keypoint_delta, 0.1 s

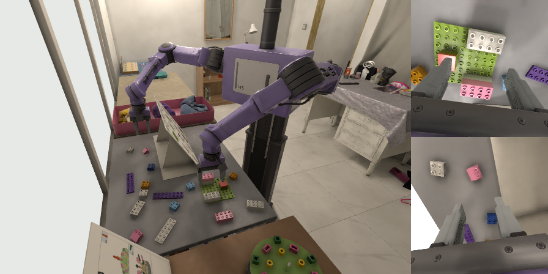R -317 514 887, 0 100 0, 97 0 24, 47. L 24 588 614, 0 100 -1, -97 0 -24, 83. Base. Camera 667, 0 53 85, 100 0 0

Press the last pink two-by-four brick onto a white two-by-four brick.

R500500500500500500500500500 L528503424500501500500500500 B500500500
